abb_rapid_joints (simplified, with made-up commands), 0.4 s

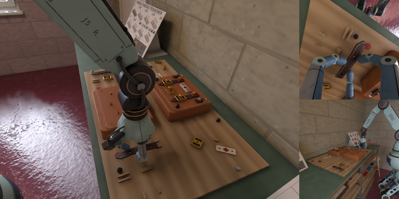R joints 19 20 120 1 32 -90, 375 -141 66, -1 -3 -100, 34 94 -3, 33, tips 0 -16 135, 24 16 133, -24 16 133. Torso joints 279. Base. Camera 196 -385 503, 52 58 -63, 76 -65 3
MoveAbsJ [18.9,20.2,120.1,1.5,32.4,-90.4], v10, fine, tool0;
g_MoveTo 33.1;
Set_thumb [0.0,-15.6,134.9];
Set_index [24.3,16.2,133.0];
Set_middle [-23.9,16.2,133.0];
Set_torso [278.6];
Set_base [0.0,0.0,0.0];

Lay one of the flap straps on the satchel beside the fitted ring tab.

MoveAbsJ [6.4,18.3,115.8,0.3,38.5,-76.9], v300, fine, tool0;
g_MoveTo 18.6;
Set_thumb [0.0,-11.7,132.7];
Set_index [24.1,13.4,132.5];
Set_middle [-23.7,13.4,132.4];
